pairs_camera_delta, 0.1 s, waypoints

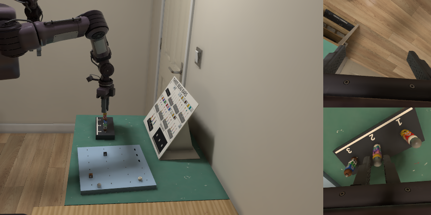R -279 9 1714, -8 93 36, 24 -33 91, 22. L -679 -301 1858, -9 93 36, -61 -33 72, 110. Base. Camera 764, 8 -93 -36

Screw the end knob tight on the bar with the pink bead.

R: position x=+1 y=-1 z=-1 rotation rx=+1.0 ry=-12.0 rz=-4.6 grip=+1 | L: position x=+0 y=+0 z=+0 rotation rx=+0.1 ry=+0.0 rz=+0.0 | base forward=+0 left=+1 turn_left=+0.0
